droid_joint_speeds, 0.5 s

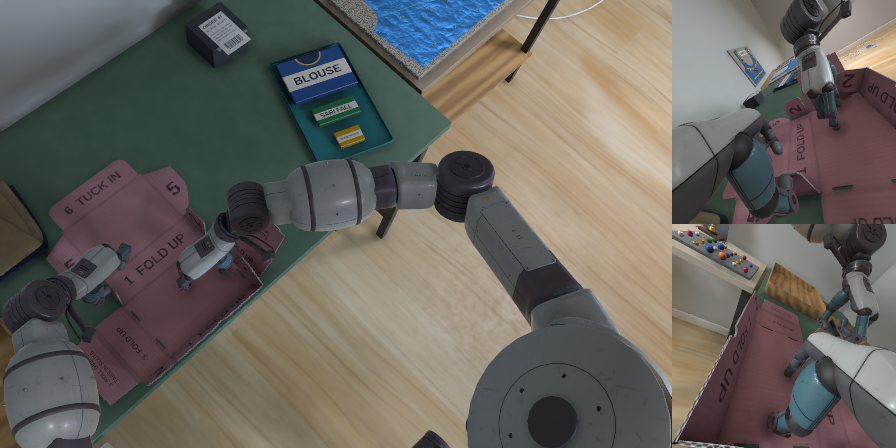R joints 91 29 -78 87 81 -52 -21, 749 52 23, 0 1 -100, 30 95 1, 43, tips 23 15 153, 22 101 155, 8 54 93. L joints 95 42 -76 68 117 -55 -62, 864 203 74, 6 -16 -99, -31 94 -17, 21, tips 24 -29 133, 25 -87 135, 8 -54 93. Torso joints 451. Base. Camera 312 320 1509, 20 -35 -91, -71 -70 11

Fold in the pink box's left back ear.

[0.00, 0.00, 0.00, 0.00, 0.00, 0.00, 0.00, 0.62, 0.001, -0.002, 0.000, 0.001, 0.002, 0.000, 0.000, 0.000, 0.000, -0.08, -0.17, -0.03, -0.07, -0.08, 0.14, 0.03, 0.83, -0.002, -0.001, -0.001, 0.000, 0.000, 0.000, 0.000, 0.000, 0.000, 0.000, 0.000, 0.000, 0.000]
